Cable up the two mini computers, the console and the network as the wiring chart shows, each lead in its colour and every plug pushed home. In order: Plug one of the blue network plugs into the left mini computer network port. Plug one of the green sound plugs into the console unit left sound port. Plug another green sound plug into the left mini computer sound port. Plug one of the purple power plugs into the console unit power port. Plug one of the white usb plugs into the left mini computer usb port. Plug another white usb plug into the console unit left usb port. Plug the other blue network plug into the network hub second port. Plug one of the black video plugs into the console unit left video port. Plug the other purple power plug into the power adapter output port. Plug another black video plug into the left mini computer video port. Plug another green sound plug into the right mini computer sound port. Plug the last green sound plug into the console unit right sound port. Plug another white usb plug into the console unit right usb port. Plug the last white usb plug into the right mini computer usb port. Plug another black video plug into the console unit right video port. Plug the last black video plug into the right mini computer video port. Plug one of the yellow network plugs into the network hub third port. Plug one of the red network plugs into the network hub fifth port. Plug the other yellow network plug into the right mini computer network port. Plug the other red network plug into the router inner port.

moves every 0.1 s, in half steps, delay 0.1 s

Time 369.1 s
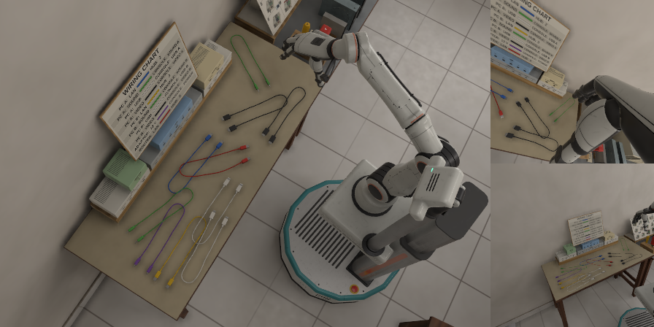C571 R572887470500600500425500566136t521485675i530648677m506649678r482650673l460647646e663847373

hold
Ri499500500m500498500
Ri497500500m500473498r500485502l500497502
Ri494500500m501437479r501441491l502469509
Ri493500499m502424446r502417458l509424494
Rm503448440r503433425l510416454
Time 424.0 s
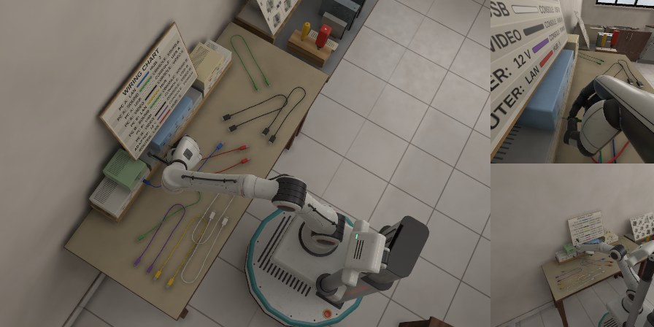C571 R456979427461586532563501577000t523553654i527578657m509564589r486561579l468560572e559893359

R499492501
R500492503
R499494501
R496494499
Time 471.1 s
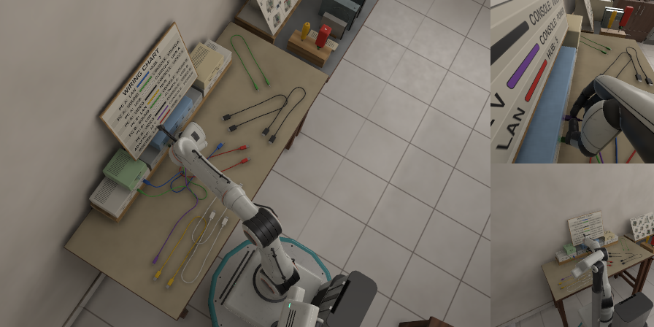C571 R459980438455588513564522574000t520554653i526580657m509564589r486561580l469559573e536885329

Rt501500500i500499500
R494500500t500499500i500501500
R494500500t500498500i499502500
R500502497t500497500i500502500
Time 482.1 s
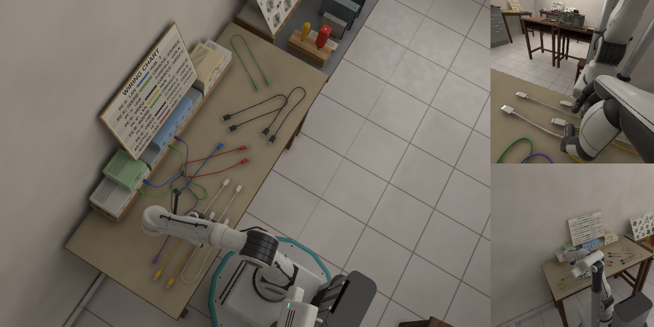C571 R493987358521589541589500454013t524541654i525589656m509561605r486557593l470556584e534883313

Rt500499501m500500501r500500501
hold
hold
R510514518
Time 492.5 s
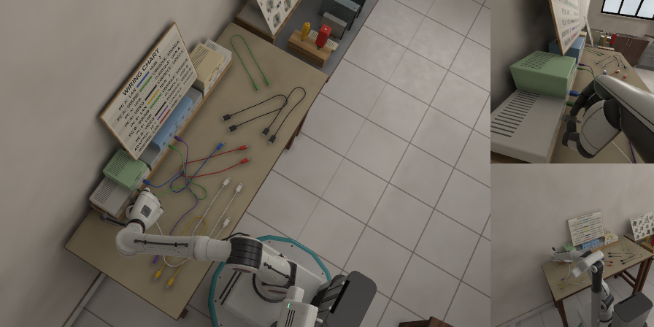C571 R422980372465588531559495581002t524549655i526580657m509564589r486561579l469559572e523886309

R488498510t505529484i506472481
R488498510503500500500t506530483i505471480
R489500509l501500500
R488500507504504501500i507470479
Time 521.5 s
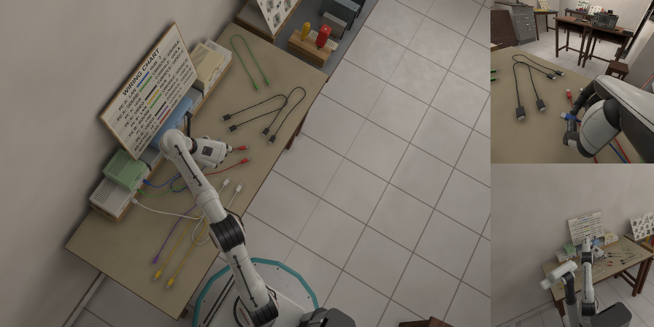C571 R498984436510589544596503471000t524551654i526580657m509564589r486561579l469559572e510903328

R480456484500464500500t502513494i502487492
R480464484500462500500t503515493i503485491m500500501
R478472485500462497500
R480478484501462499500
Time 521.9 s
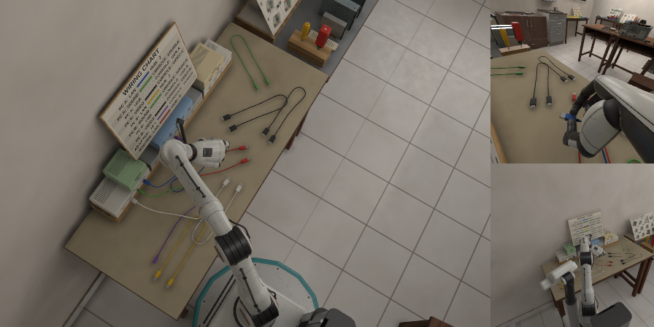C571 R493975433498589545600502500000t524551654i528580657m509564589r486561579l469559572e514893316

R480484484500462500500
R481486485500464500500
R480484486500462500500
R478486485500462500500
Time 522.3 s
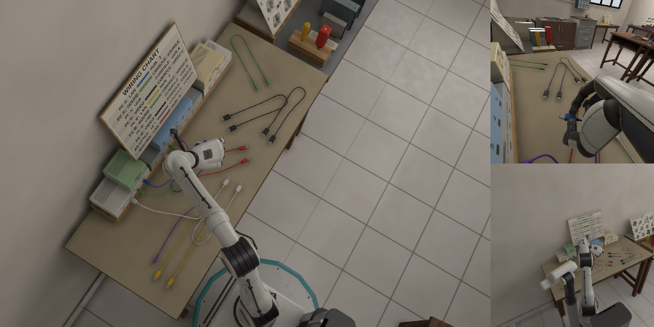C571 R487972430486589543596501528000t524551654i529580657m509564589r486561579l469559572e519887307

R480484484501462501500
R481482485501462501500
R480478486503462500500
R480478486501464499500
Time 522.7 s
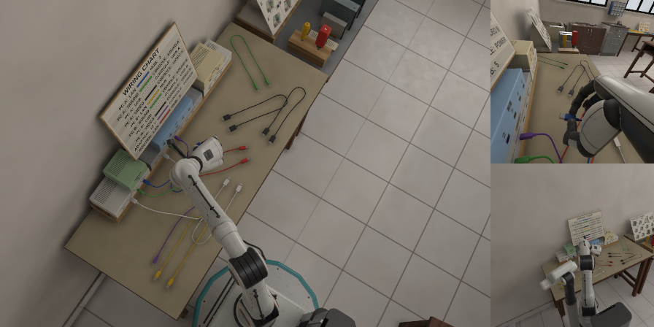C571 R482969427475589538584501555000t524551654i529580657m509564589r486561579l469559572e525883298

R477476489500462500500
R471476492501462501500
R463484501501468501500
R458500513500480500500
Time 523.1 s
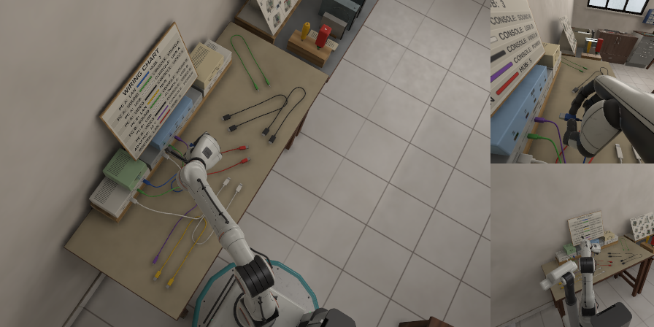C571 R475965424466589530565499576000t524551654i529580657m509564589r486561579l469559572e530881292

R464508515499490501500
R480504509t504512495i500487493
R496498502501500501500t504513494i500486492
Rt504512495i500487493m500500499
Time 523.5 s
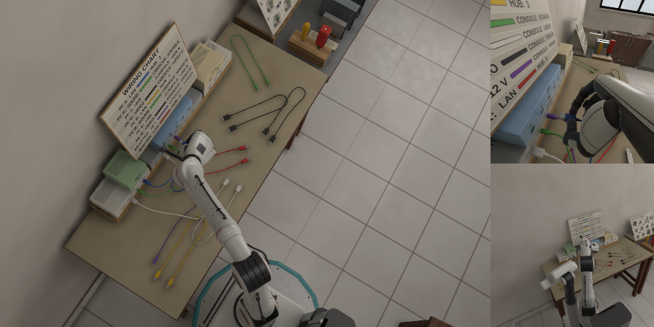C571 R468966427464589527560500580000t524551654i528580657m509564589r486561579l469559572e528882295

Rt503508497i500491495
Rt503507498i501493497
hold
R493498504501494501500t502507497
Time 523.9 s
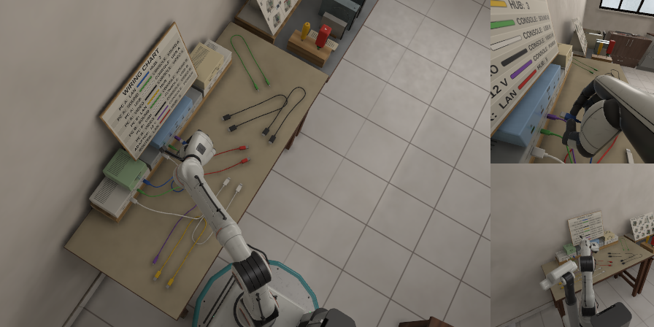C571 R468966427464589527560500580001t525550655i526580657m509564588r486561579l469559572e528882295

R482498510501490501500i501493496
R476498516500490500500
R474498516500490500500
R475498515
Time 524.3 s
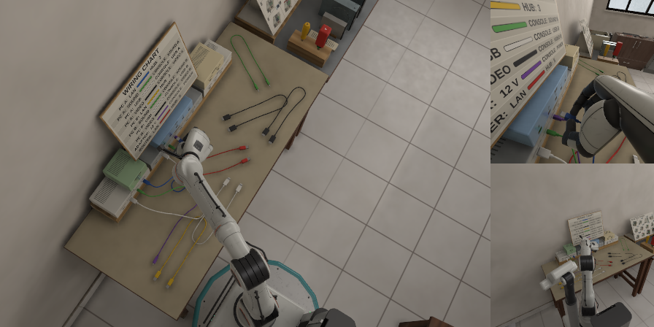C571 R464966429462589525555500584001t525550655i526580657m509564588r486561579l469559572e527882297

R479498511501496501500t501508497m500500501
R485498508t501507497
R493498504
R497498500
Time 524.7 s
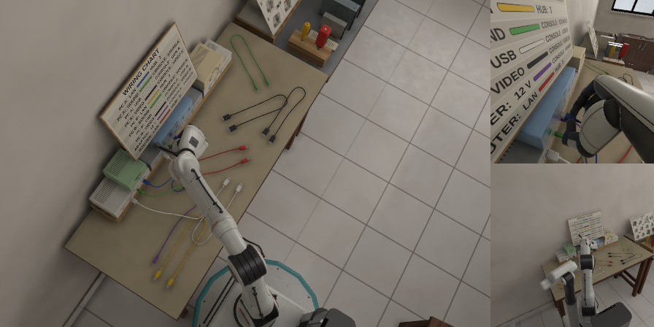C571 R460966432461589524552499585001t525550655i526580657m509564589r486561579l469559572e525884300

hold
hold
hold
R501498499500494500500
R501498501500488500500
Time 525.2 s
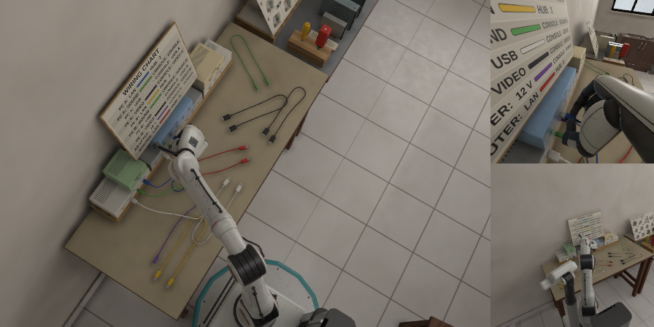C571 R459966432461589525552499585001t525550655i526580657m509564589r486561579l469559572e524884301

R501498501
R500498500
R497496500
R496498502t500507497
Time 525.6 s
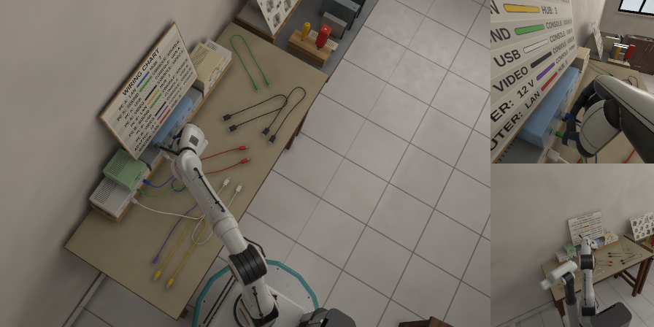C571 R459966432460589522548500588001t525550655i526580657m509564589r486561579l469559572e525884301

R494498503
R496498502
R497496500
Rt502508497i502491496
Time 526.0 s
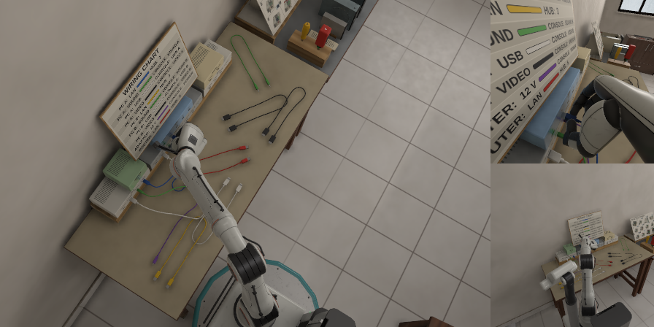C571 R458966433460589522548500588000t524550654i526580657m509564589r486561579l469559572e524884302

Rt502510496i502490495
Rt502511495i502489494
Rt502513495i502487493
Rt503514494i503486492
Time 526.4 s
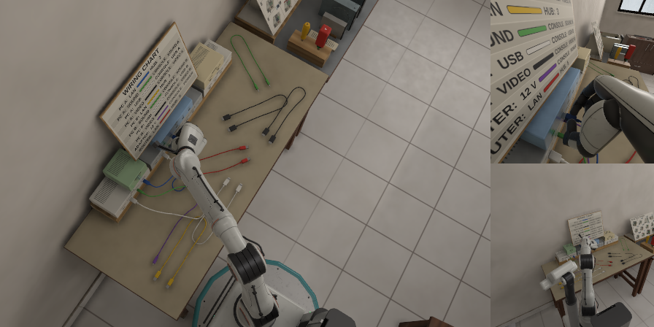C571 R458966433460589523548500588000t524551654i526580657m509564589r486561579l469559572e524884302

R497498500500498500500t504518492i504482490
R492498503t505527486i506474483m500500501r500500501l501500501
R489498506500496500500t505529484i505472481
R487498505500500500500t505529483i505471480m499500500
R489498503501504501500m500500499r500500499
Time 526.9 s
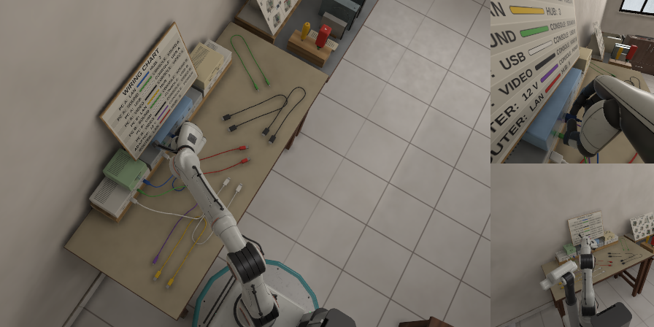C571 R457966434459589522547500588000t523552654i526581657m509564590r486561580l469559573e524885302

R486500503501506501500
R485500505500508500500
R485498505500508500500
R485498505500506500500
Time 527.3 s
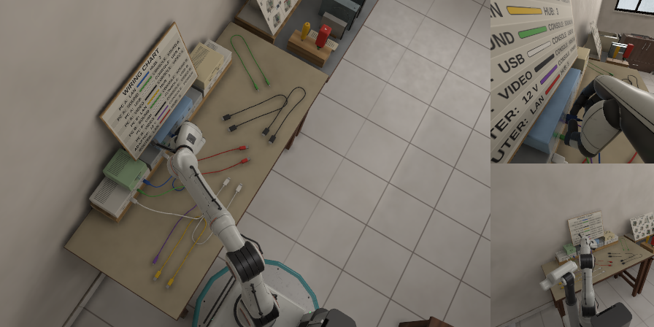C571 R457966434460588524552500586000t521552654i526581657m509564589r486561580l469559573e523885303

R485498505500506500500
R485500505500506500500
R483500506
hold
